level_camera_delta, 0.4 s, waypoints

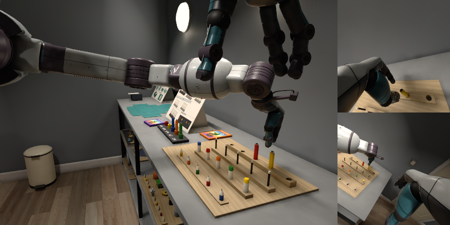R 115 10 313, 0 100 0, 93 0 37, 119, tips 21 -14 152, 30 130 154, 6 130 155. L 361 279 722, 1 100 2, -66 2 -75, 16, tips 22 -33 153, 23 -84 155, 9 -54 93. Base. Camera 415, 0 23 97, 100 2 0

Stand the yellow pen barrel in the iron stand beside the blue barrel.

R500500501500500500500 L505508494500500499501t500500500i500500500m500500500 B500500500
